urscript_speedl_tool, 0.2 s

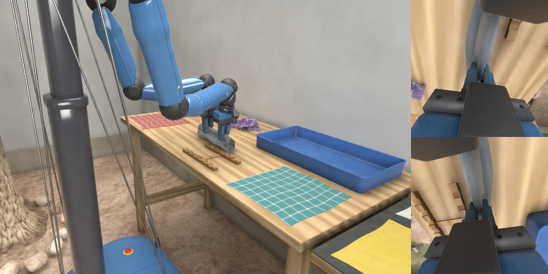R 84 428 1247, -5 100 7, 84 1 55, 15. L 17 429 1349, 4 100 -7, -84 0 -55, 16. Base. Camera 478, 0 32 95, 100 -1 0

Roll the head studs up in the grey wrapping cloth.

speedl(in_tool([0.000, 0.000, 0.000, 0.00, 0.00, 0.00]), a=5) # right
rq_move(231) # right
speedl(in_tool([-0.002, 0.003, -0.001, 0.00, 0.00, 0.00]), a=5) # left
rq_move(232) # left
set_base([0.000, 0.000, 0.00])
